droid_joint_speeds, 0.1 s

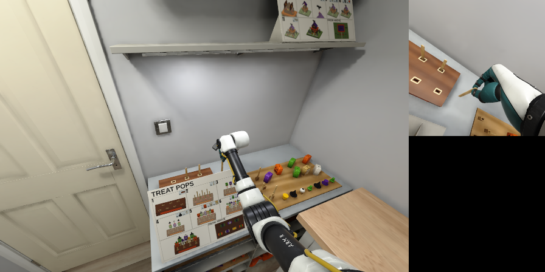R joints 37 19 75 17 -76 -1, 613 -385 193, 0 0 -100, 100 -8 0, 0, tips 15 42 124, 17 55 125, 7 45 63, -10 42 56, -22 42 51. Torso joints 456. Base. Head -23 33. Camera 74 -40 759, 77 -33 -55, -40 -92 0

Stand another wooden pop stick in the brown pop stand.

[0.17, -0.60, -0.19, -0.59, 0.05, 0.10, 1.00, 0.000, 0.000, 0.000, 0.000, 0.000, 0.000, 0.000, 0.000, 0.000, 0.000, 0.000, 0.000, 0.000, 0.000, 0.000, 0.000, 0.000, 0.000, 0.00, 0.00, 0.00]
